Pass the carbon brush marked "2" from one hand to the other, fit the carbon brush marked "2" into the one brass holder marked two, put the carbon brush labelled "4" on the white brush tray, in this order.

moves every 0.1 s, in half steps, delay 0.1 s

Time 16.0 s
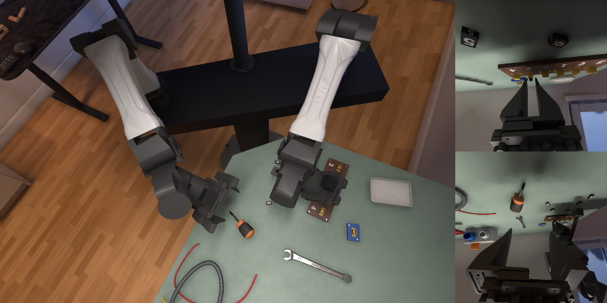C565 R478653282569565470544494590075 L541677287566567467549496587016

L504496502
L503474501500498500500
L492460507502506503504
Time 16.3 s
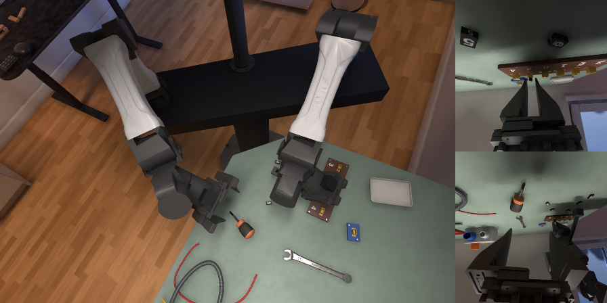C565 R478653282569565470544494590075 L541675288566567467548495587016

L478458518502520508500
L466468532506534513500
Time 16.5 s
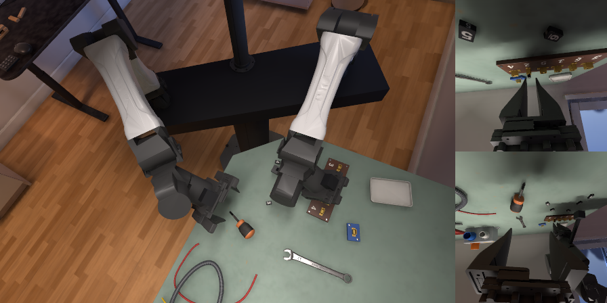C565 R478653282569565470544494590075 L539672289563569465553495585020

L454484547508546514500
L451498553510554513504
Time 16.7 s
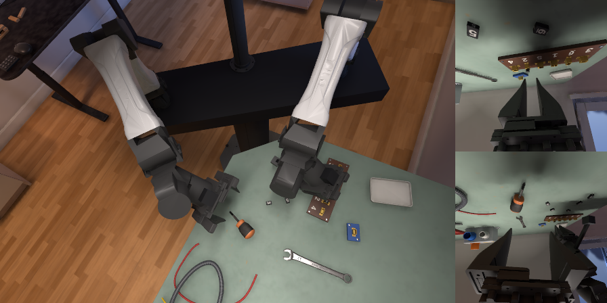C565 R478653282569565470544494590075 L536670292556572460562496578020

L453504554509558511500
L457504552505558509500
